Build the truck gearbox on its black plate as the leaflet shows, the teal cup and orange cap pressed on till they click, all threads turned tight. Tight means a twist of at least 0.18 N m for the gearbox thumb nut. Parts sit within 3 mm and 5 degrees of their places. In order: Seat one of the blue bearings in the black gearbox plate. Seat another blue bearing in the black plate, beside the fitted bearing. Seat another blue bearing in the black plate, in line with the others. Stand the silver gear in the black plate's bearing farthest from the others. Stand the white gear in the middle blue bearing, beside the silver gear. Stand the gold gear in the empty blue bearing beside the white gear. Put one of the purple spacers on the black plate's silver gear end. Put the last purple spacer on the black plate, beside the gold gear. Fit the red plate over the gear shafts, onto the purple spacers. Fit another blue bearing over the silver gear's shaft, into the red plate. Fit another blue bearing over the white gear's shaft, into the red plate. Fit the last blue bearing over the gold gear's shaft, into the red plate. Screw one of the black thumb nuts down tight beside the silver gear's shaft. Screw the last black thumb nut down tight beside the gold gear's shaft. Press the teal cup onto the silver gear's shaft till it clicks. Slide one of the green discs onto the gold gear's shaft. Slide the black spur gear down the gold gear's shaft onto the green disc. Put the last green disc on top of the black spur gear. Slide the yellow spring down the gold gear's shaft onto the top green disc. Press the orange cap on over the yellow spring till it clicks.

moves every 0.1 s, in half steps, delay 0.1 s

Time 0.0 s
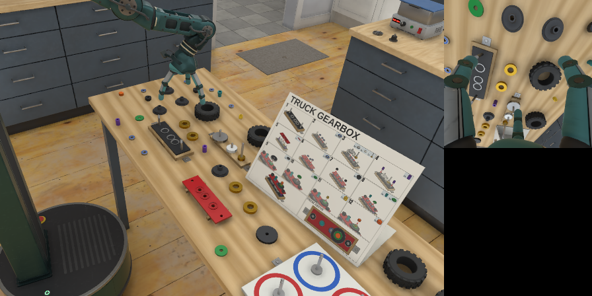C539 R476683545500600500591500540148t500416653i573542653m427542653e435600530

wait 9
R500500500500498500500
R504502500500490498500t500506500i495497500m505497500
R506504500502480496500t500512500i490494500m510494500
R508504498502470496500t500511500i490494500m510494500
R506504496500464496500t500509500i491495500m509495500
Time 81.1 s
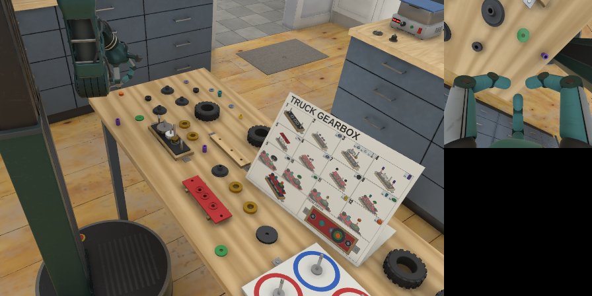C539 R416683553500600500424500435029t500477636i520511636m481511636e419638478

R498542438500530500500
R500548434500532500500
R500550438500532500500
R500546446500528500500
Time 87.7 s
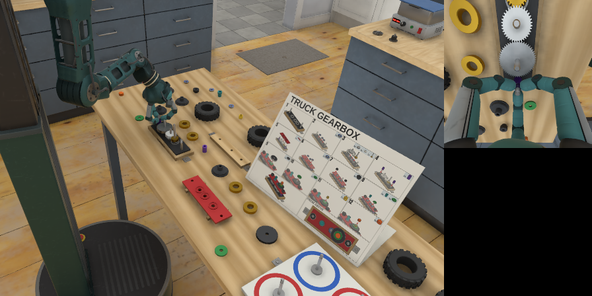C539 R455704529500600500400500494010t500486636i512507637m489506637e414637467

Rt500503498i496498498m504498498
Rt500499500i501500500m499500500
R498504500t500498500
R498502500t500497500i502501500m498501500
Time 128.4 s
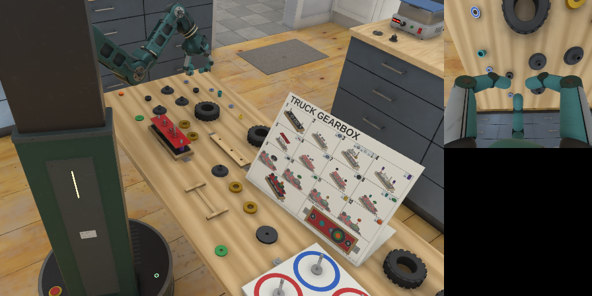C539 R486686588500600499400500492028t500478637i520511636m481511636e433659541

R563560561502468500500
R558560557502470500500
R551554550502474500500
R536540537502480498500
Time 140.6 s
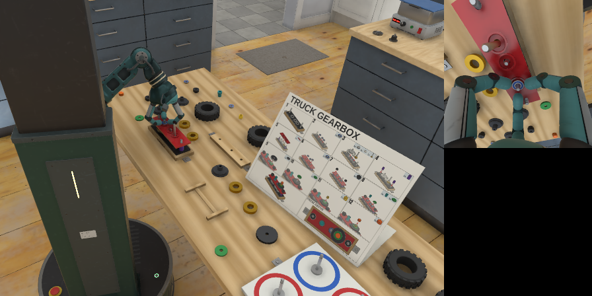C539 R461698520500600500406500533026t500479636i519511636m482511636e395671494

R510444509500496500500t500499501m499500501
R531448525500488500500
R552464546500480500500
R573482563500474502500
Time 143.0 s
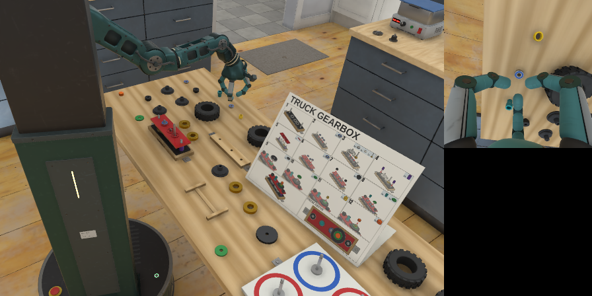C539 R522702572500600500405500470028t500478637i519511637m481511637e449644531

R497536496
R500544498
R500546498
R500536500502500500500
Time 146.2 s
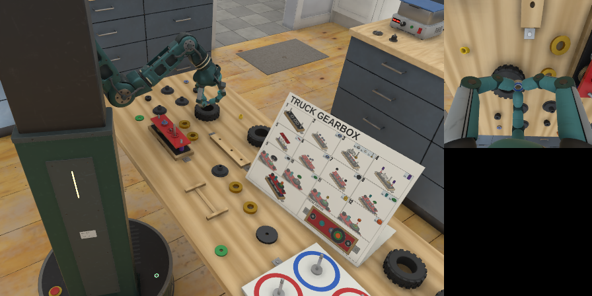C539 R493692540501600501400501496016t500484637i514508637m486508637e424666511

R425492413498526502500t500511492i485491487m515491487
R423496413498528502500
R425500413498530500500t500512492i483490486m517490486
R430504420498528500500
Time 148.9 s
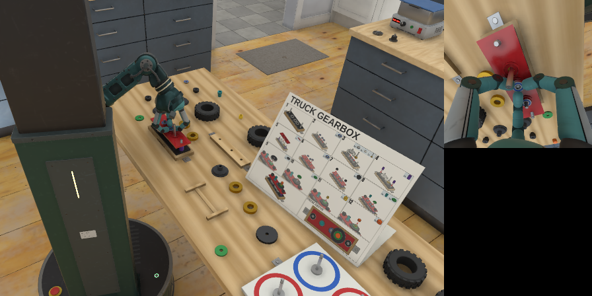C539 R467700511500600500405500531016t500484637i514508637m486508637e395671495

hold
R500506500t500519485i474485474m526485474
R500510500t500520483i473484472m527484472
R500514498
R500518498
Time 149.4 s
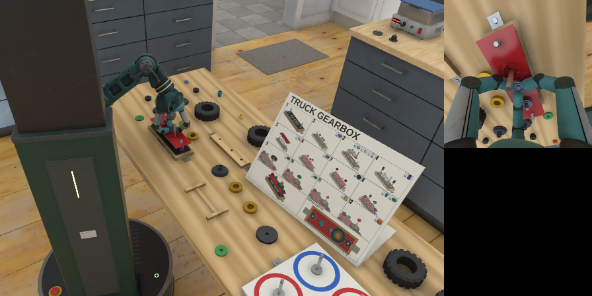C539 R467700511501600500405501531016t500484637i514508637m486508637e395671495

R500524500
R500528500
hold
hold
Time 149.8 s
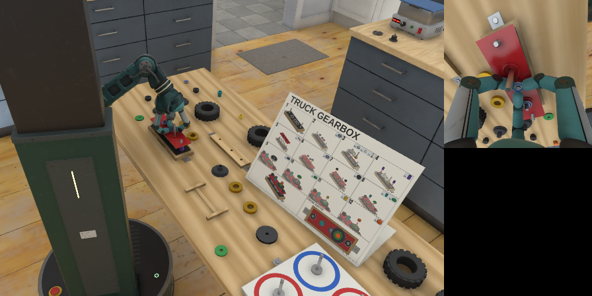C539 R468701511502600500405502531016t500484636i515508636m486508636e394671495

R500520500
R500512500t500521484i473484474m527484474
R500506500
R500502500
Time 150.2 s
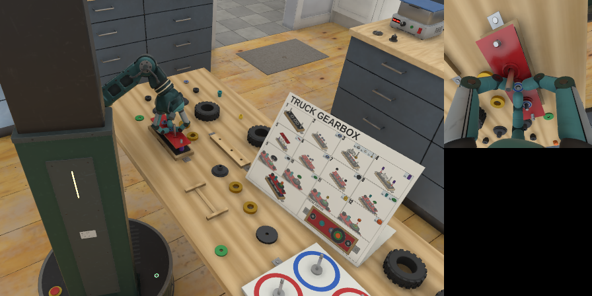C539 R468701511501600500405501531016t500484636i515508636m486508636e395671495

R500500498
hold
hold
hold
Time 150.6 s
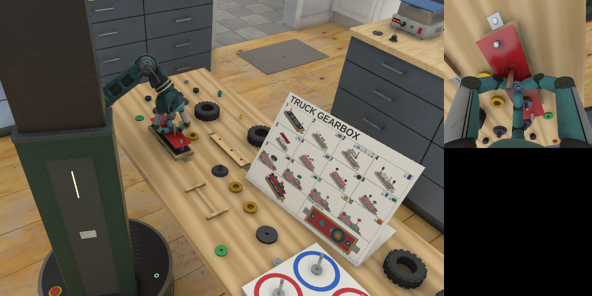C539 R468700511501600500405501531016t500485637i514508637m486508637e395672495

R500502500t500512492i484491488m516491488
R500504500t500500499i499500500m501500500
Rt500499500i501500500m499500500
R500502500t500498500i502501500m498501500
R500500500t500497500i502501500m498501500
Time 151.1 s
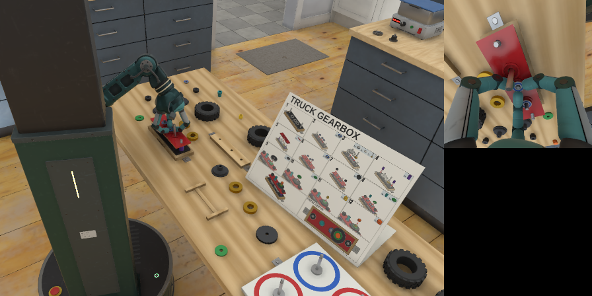C539 R467701511501600500405501531016t500484636i514508637m486508637e395671495

R500496500t500496500i503502500m497502500
R500484500t500495500i504502500m495503500
R500470500m496502500
R501452504
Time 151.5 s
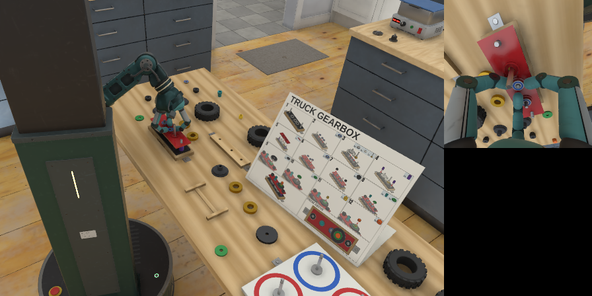C539 R467699511500600500405501531026t500479637i518510637m482510637e395671495

R502440512500496500500
R502450536500488500500
R504470562500478502500
R505488590500468502500
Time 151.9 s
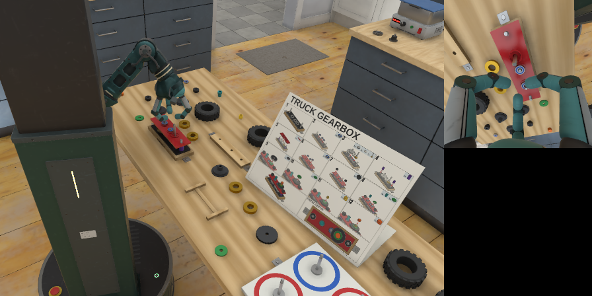C539 R468688515501600500403501525028t500478637i519511637m480511637e402671498

R506498609500462500500
R505504619502462500500
R506506621502464500500
R507508618502468500500
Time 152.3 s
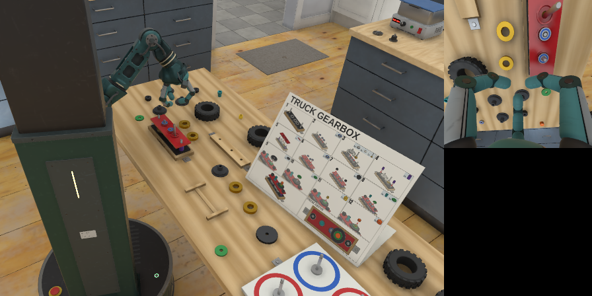C539 R469688538500600500400500500028t500478637i519511637m480511637e409670504

R507510618502470500500
R507512618502474502500
R505514619502476502500
R505518619502478500500
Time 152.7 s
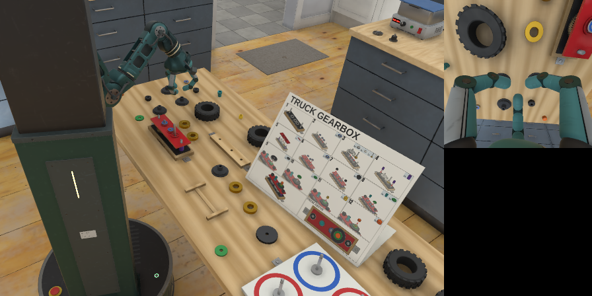C539 R470690562500600500402500479028t500478637i519511637m480511637e415667515

R507520616502478500500
R507522616502480500500
R507524616502484500500
R507528616502486500500
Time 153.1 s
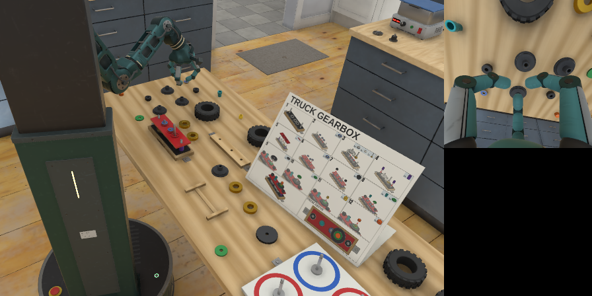C539 R471694586500600499406499465028t500478637i519511637m480511637e420662528

R509528614502486500500
R507528606502486500500
R506524596504490497500
R506520570504494497500
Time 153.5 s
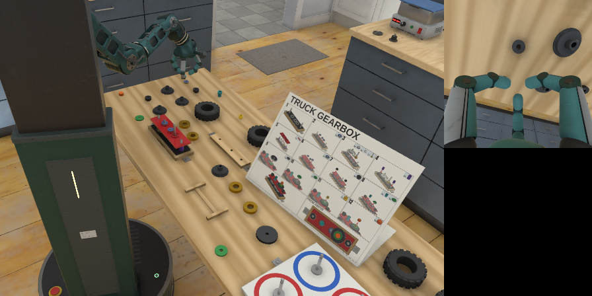C539 R473701611500600499411499455028t500478637i519511637m480511637e425649546

R505512544502496500500
R503506520
hold
hold
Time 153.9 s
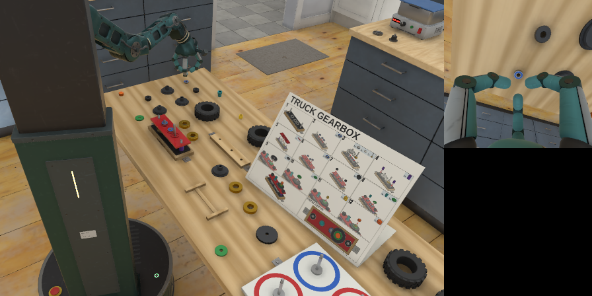C539 R473702617500600500411499453028t500478637i519511637m480511637e427644551

hold
R502510498
R502520498
R500536498
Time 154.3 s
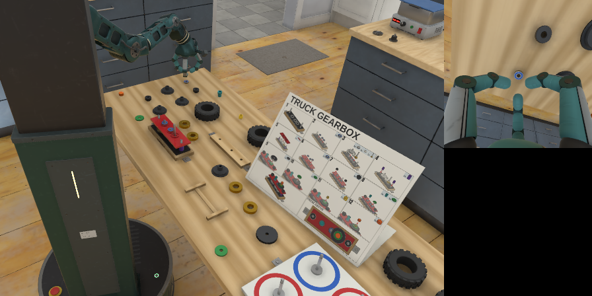C539 R473704617500600500411500454028t500478637i519511637m480511637e426645551

R498544498
R498544498
R500536500
R500524500
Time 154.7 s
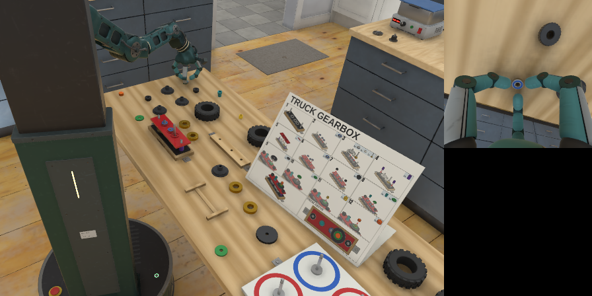C539 R473712617500600500411500454028t500478637i519511637m480511637e427644551

R500514500
R500506500
hold
hold
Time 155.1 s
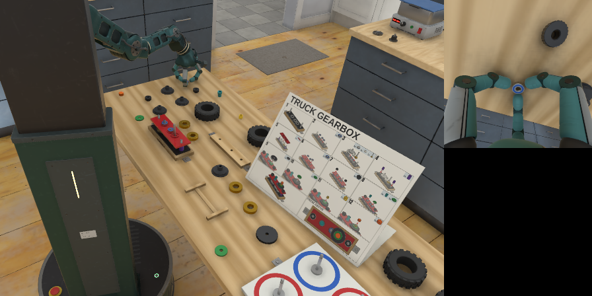C539 R473714617500600500411500454028t500478636i519511637m481511637e427644552

R500500500t500506500i496497500m505497500
R500498500
R500496500t500505500i495497500
Rt500504500i495497500m505497500
R500496498t500501498i496498497m504498497
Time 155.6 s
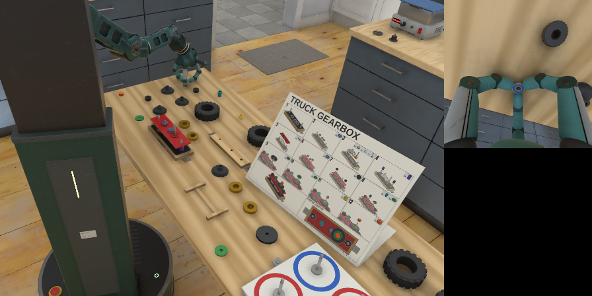C539 R473714617500600500411500454019t500483637i516509637m484509637e427644552

Rt500507494i489494491m512493491
Rt500511491i485491486m516491486
Rt500510493i486492489m514492489
Rt500511492i486492488m515491488
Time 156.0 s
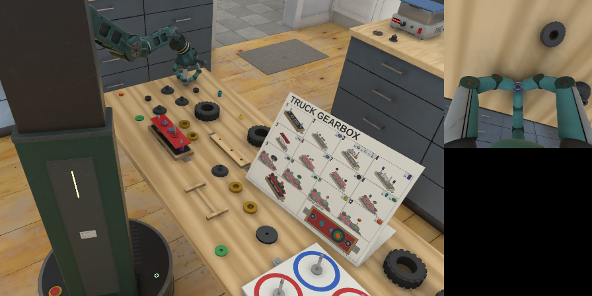C539 R473713617500600500411500454016t500484636i514508636m486508636e427644551

R500496500i485491488m515491487
R500486500i485491487m516491487
R500474498
R500464488500502500500t500512491i483490486m517490486
R499458472500504500500t500513490i483490485m518489485
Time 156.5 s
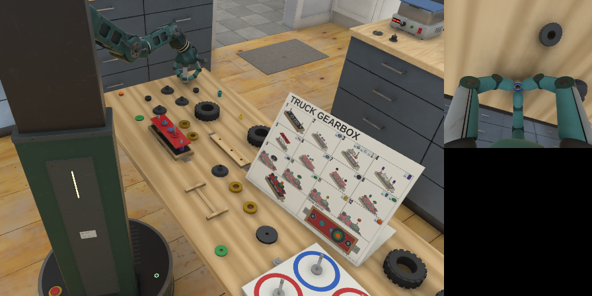C539 R473711617500600500411500454016t500484636i514508636m486508636e426645551

R499460445500508500500
R499464423500514500500t500514490i482489484m519489484
R498468403500518500500
R499466395498520500500
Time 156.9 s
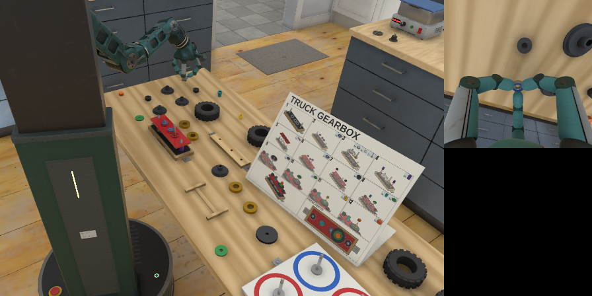C539 R473703607500600501409500459016t500484636i514508636m486508636e424653542

R498468391498522500500
R500468391498524500500
R498470389498524500500
R500472389498526500500
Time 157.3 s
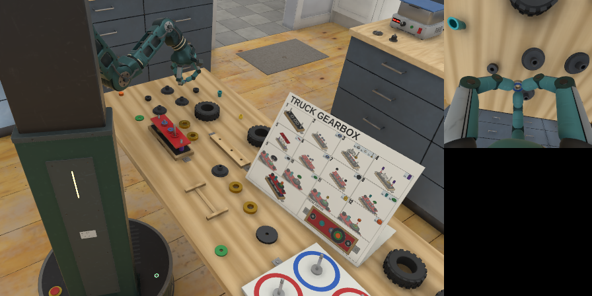C539 R473695582501600501403501475016t500484636i514508636m486508636e419663526

R499474387498528500500
R499476387498530502500
R499478387498532502500
R499478387498534500500
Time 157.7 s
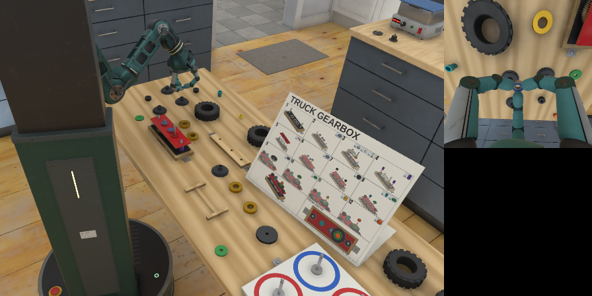C539 R472690562500600501400500492016t500484636i514508636m486508636e417666518

R499480387498536500500
R500484389498538500500t500514489i482489484m518488483
R500486391498540500500
R499488395498540500500
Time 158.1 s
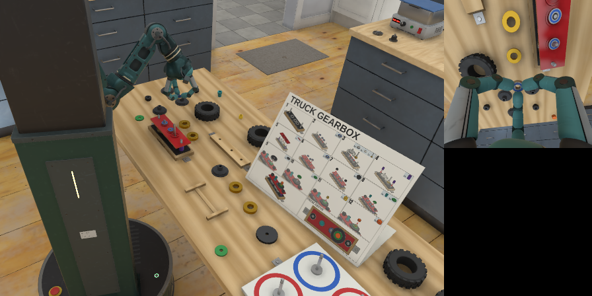C539 R472686536500600501402500520016t500484636i514508636m486508636e413669507

R499488399498540500500
R500490405498538500500
R501492411498536500500i482488484m518488483
R499494421498534500500i482488484m518488483
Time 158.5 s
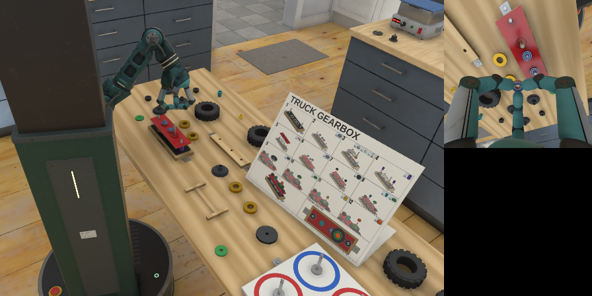C539 R472683518501600501410500544016t500484636i514508636m486508636e412670503

R501494443498526500500i482488484m518488483
R500496465498516500500i482488484m518488483
R501498484i482488484m518488483
R501500494498502500500i482488484m518488483
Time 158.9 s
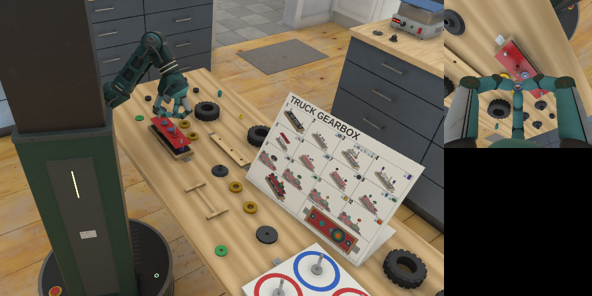C539 R472682505500600501420500560016t500484636i514508636m486508636e412670501

Ri482488484m518488483
Ri482488484m518488483
Ri482488484m518488483
Ri482488484m518488483
Ri482488484m518488483
R498508500i482488484m518487483
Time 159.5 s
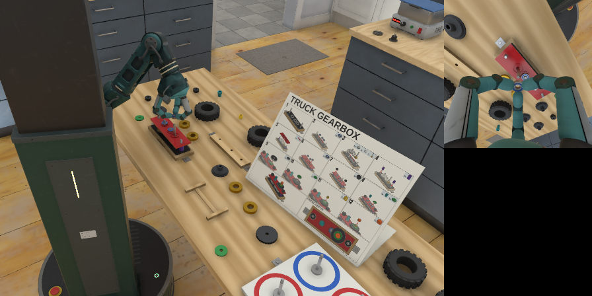C539 R472682505500600500420500560016t500484636i514508636m486508636e412670501

R498518498i482488484m518487483
R498524498i482488484m518487483
R498524498i482488484m518487483
R498520500i482488484m518487483
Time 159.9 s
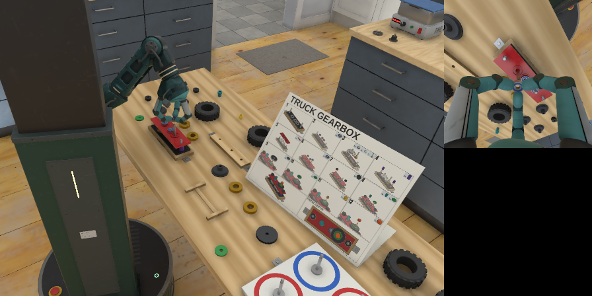C539 R471686504500600500420500560016t500484636i514508636m486508636e409670500

R500514500i482488484m518487483
R500510500i483488484m518487483
R500508500i483488484m518487483
R500508500i483488484m518487483
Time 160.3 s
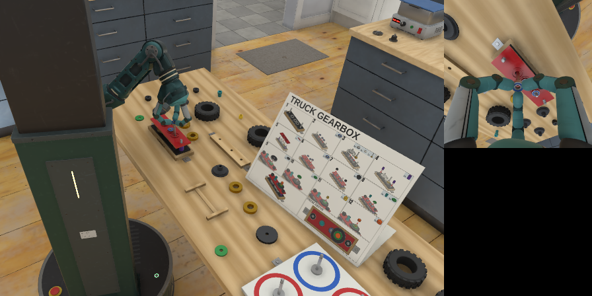C539 R471689504500600500420500560016t500484636i514508636m486508636e407671499

R500508500i483488484m518487483
R500508500i483488484m518487483
R500510500i483488484m518487483
Ri483488484m518487483
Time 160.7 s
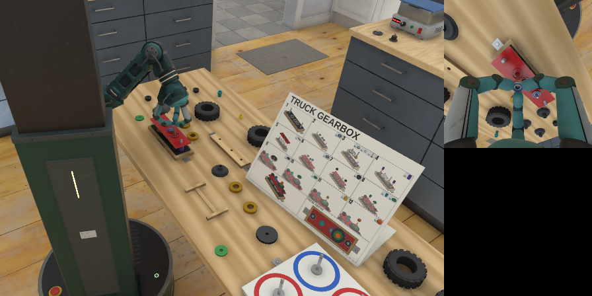C539 R471690504501600500420501560016t500484636i514508636m486508636e406671499

R500508500i483488484m518487483
Ri483488485m518487484
Ri483488485m518487484
R500508500t500516487i480486481m521485480
R500514500t500519485i477485478m523484476
R500522500t500519484i477484477m524484475
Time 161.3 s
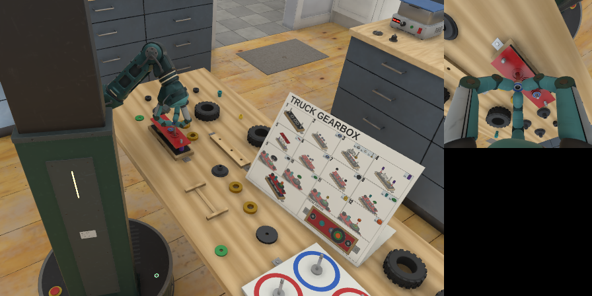C539 R471690504501600500420501560016t500484636i514508636m486508636e406671499

R498528500i477484477m524484475
R498530500i476484477m524484475
R498532500i476484476m524483475
R498534500i476484476m524483475
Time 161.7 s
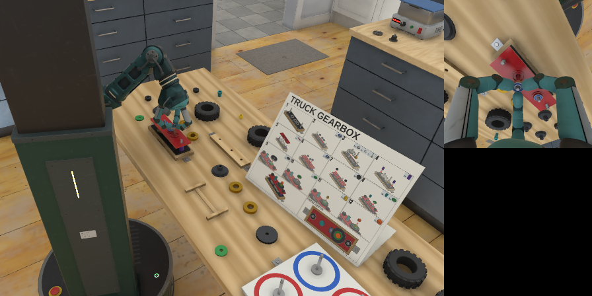C539 R472693504501600500420501560016t500484635i514508636m486508636e404671498

R498534500i477484476m524483475
R498532500i477484477m524483475
R498532500i477484477m524483475
R498534498i477484477m524483475
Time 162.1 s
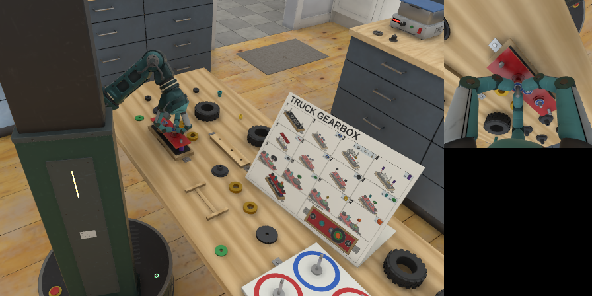C539 R472697504501600500420501560016t500484635i514508635m486508636e402671497

R498534498i477484477m524483475
R498534500i477484477m524483475
R498534500i477484477m524483475
R498532498i477484477m524483475
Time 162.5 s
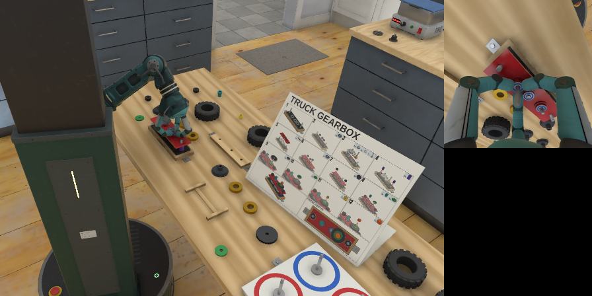C539 R472701505501600500420501560016t500484635i514508635m486508636e401671497

R498526498t500519485i475486476
hold
R498518498
R498510498
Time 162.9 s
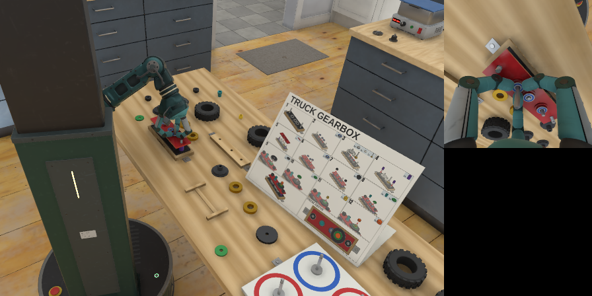C539 R472701505502600500420502560016t500484635i514508635m486508635e400671497

R498504498
R498500498
R498500498
hold
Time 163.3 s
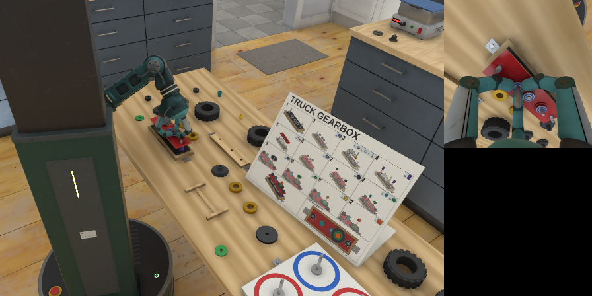C539 R472701504500600500420500560016t500484635i514508636m486508636e400672497

hold
Rt500510493i486492489m515492489
R500502500t500500499i499500500m501500500
Rt500499500i501500500m499500500
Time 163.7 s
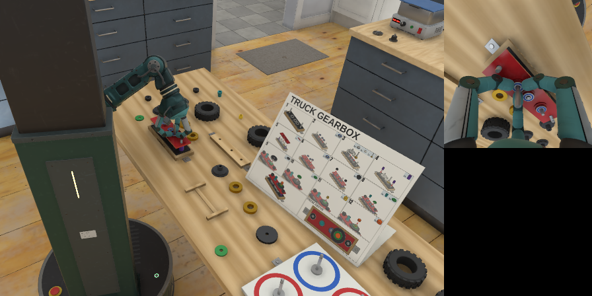C539 R471701504500600500420500560016t500484636i514508636m486508636e400671497

R500500498t500498500i502501500m499501500
Rt500497500m498501500
R500496500t500497500i503502500m497502500
R500486502t500492500i507504500m491505500
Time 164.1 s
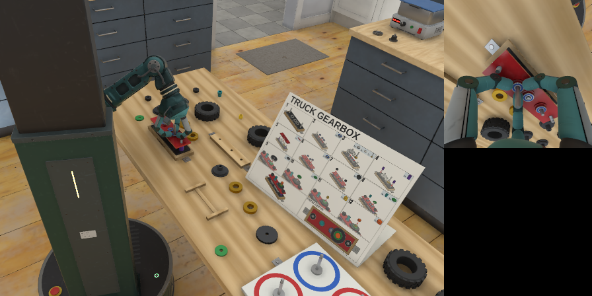C539 R471701504500600500420500560020t500481635i516509636m485509636e400671497

R500472502t500493501m493504501
R500454500i505503501
R500440500
R498432502500496500500
